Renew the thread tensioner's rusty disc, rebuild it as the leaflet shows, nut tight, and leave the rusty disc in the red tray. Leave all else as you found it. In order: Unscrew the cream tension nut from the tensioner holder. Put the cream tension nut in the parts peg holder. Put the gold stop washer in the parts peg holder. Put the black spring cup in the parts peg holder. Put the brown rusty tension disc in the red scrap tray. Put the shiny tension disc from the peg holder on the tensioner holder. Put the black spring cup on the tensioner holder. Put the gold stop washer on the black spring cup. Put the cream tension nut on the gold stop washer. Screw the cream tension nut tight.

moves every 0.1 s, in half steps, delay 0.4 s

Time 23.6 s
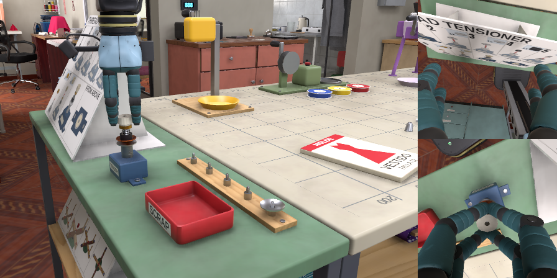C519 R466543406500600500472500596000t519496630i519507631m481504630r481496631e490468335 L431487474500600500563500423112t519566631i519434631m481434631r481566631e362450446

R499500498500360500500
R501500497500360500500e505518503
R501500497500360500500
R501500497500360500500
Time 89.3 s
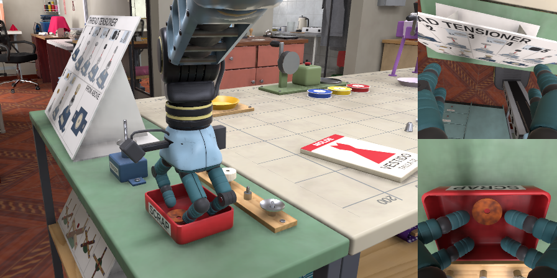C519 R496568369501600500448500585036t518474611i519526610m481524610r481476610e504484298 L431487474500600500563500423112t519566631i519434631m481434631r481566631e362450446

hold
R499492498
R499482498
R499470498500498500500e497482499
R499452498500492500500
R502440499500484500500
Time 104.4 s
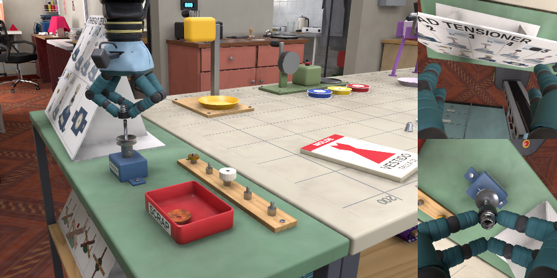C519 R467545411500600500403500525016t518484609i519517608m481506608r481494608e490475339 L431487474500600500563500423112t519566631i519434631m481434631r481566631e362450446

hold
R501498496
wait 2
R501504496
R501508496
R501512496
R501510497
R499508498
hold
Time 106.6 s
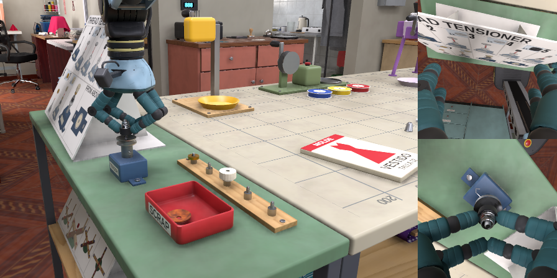C519 R468553410500600500403500525016t518484609i519517608m481506608r481494608e490479339 L431487474500600500563500423112t519566631i519434631m481434631r481566631e362450446

Ri500497500m500498499r500502499
Rt500501500i500499500m500499500r500501500
Rt500499500i500501500m500501500r500499500
Rt500496500i500503499m500503500r500497500
Rt500494500i500505499m500505500r500495500
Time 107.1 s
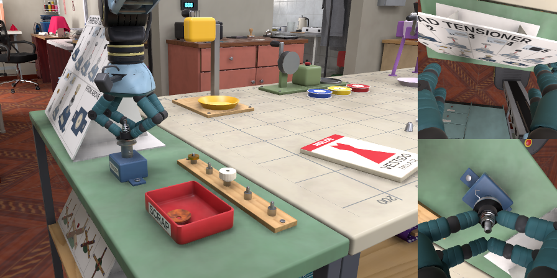C519 R468554410500600500403500525016t518484609i519517608m481506608r481494608e491480340 L431487474500600500563500423112t519566631i519434631m481434631r481566631e362450446

Rt500492500i500508500m500513500r500487500
Rt500496500i500505500m500512500
Rt501500500i500499500r500491500
Rt500502500i500498500m500505500
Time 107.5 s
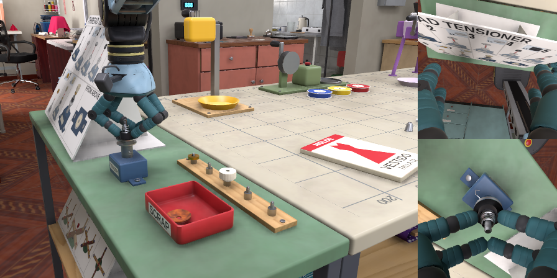C519 R468554410500600500403500525019t518483609i519518609m481508608r481492608e491480340 L431487474500600500564500423112t519566631i519434631m481434631r481566631e362450446

R499488496
R499476496i500499500r500499500e497484499
R499456498500496500500
R501442497500492500500
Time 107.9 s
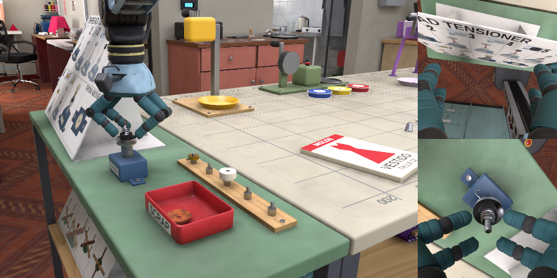C519 R468554410500600500403500525031t519477609i519524609m481519609r481481609e491480340 L431487474500600500563500423112t519566631i519434631m481434631r481566631e362450446

R506436500500488500500
R516440503500486500500
R541460510500484500500
R567482519500482500500
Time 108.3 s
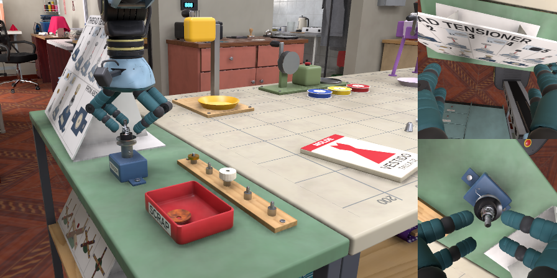C519 R468551410500600500403500524027t518478609i519522609m481522609r481479609e490478339 L431487474500600500563500423112t519566631i519434631m481434631r481566631e362450446

R590512526500482500500e497520511
R604538530500482500500
R601564528500482500500
R590584526501484497500
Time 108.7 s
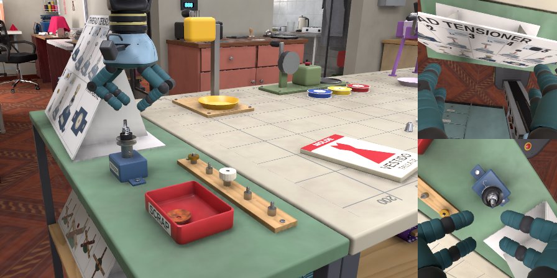C519 R470541411500600500401500517027t518478609i519522609m481522609r481479609e490475338 L431487474500600500563500423112t519566631i519434631m481434631r481566631e362450446

R566596517501484497500
R543598509501484497500
R522588503501486497500
R508574499
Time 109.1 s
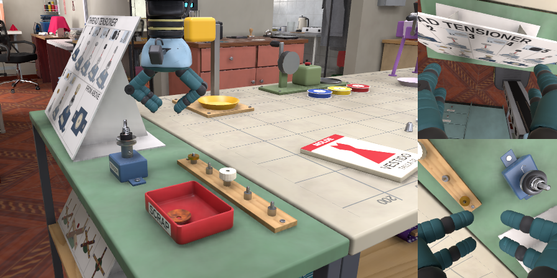C519 R486546416499600499400499507027t518478609i519522609m481522609r481479609e490479340 L431487474500600500564500423112t519566631i519434631m481434631r481566631e362450446

R501552497e492522509
R499532496
hold
R501504497502500499500
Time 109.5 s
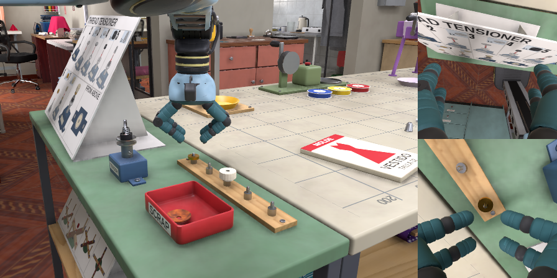C519 R494561419499600499400499498027t518478609i519522609m481522609r481479609e488490344 L431487474500600500563500423112t519566631i519434631m481434631r481566631e362450446

hold
hold
hold
Rt500505500i500495500m500495500r500505500
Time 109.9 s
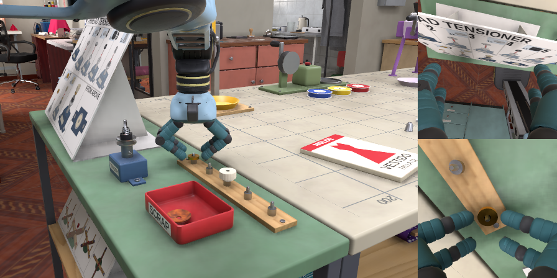C519 R495567419500600499400500496027t518478609i519522609m481522609r481479609e487492345 L431487474500600500563500423112t519566631i519434631m481434631r481566631e362450446

hold
Rt500505500i500495500
Rt500505500i500495500m500495500r500505500
Rt500503500i500500501m500495500r500505500
Rt500499500i500501500
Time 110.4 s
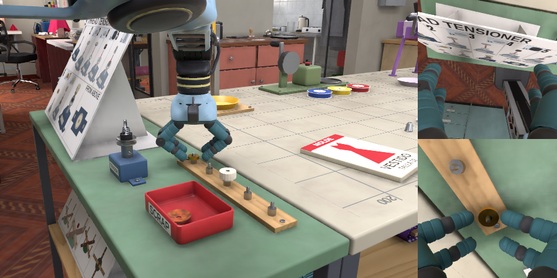C519 R495568419500600500400500496025t518479609i519521609m481521609r481480609e488492345 L431487474500600500563500423112t519566631i519434631m481434631r481566631e362450446

Rm500495500r500505500
Rm500495500r500505500
hold
Rm500495501r500505501
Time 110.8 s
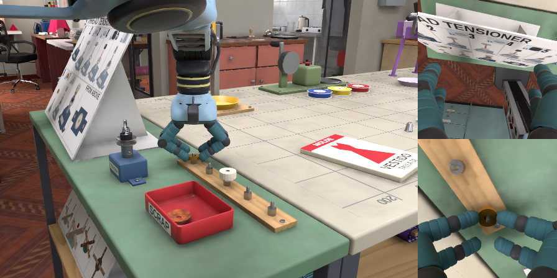C519 R495568419500600500400500496016t518485610i519517610m481515609r481486609e488492345 L431487474500600500563500423112t519566631i519434631m481434631r481566631e362450446

Rm500495501r500505501
Rm500497500r500502500
Rt500503499i500496498m500498498r500502498
Rt500504498i500494497m500497496r500503496
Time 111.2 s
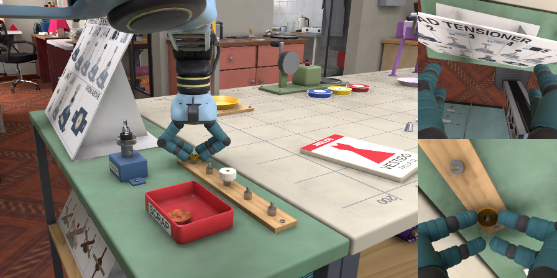C519 R495568419500600500400500496019t518483609i519518609m481510609r481490609e488492345 L431487474500600500563500423112t519566631i519434631m481434631r481566631e362450446

R499498496
R499492496
R499480496i500496498r500503498
R499462498
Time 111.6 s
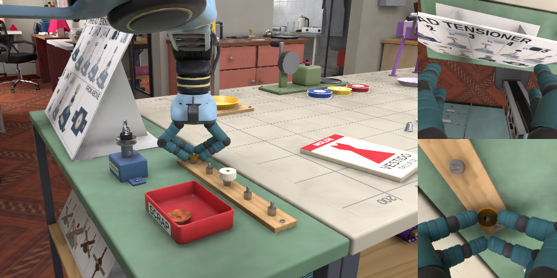C519 R495568419500600500400500496017t518484609i519517609m481507609r481494609e488492345 L431487474500600500563500423112t519566631i519434631m481434631r481566631e362450446

R497444497
R490428495
R478414490
R453406484
